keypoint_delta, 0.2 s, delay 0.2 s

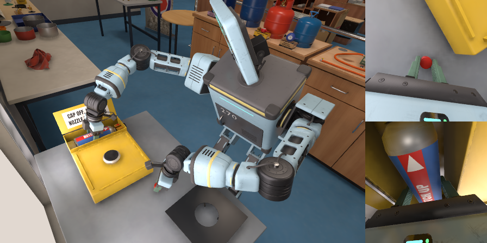R -375 747 686, -22 96 -17, 61 0 -79, 65. L -44 770 472, -35 93 4, 14 1 99, 29. Base. Camera 792, 5 66 75, 100 -8 0

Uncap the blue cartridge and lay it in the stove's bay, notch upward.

R500499500491500512509500488 L500500500501500516497500482 B500500500
